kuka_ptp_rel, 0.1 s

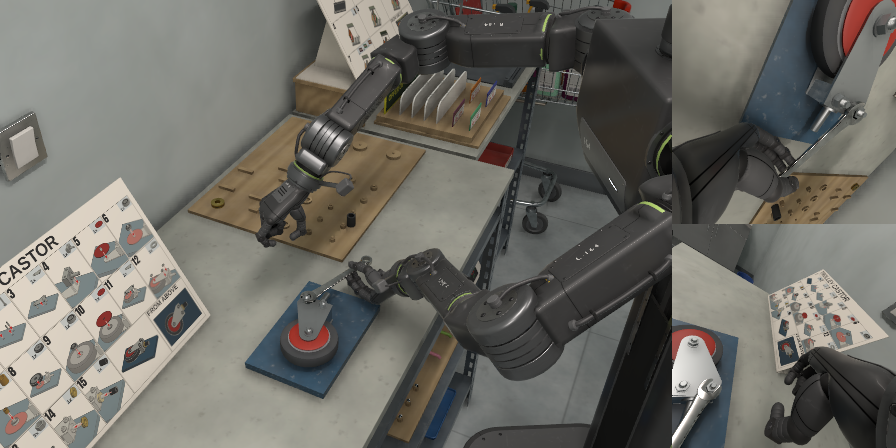R joints 82 30 -101 81 61 -42 40, 625 -82 141, 0 0 -100, 90 43 0, 15, tips 14 20 91, 14 59 91, 5 36 62, -9 34 56, -18 33 50. L joints 60 21 -108 94 0 -32 -104, 499 -90 63, 64 -77 0, 0 0 100, 11, tips 12 -28 104, 20 -51 106, 5 -52 106, -8 -34 55, -19 -34 49. Torso joints 840. Base. Camera 580 904 938, -4 -79 -61, -100 5 0

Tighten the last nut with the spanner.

R: GRIP(15.1)
L: PTP_REL {A1 -0.31, A2 -0.49, A3 0.37, A4 -0.22, A5 0.00, A6 -1.10, A7 0.37}
L: GRIP(11.3)
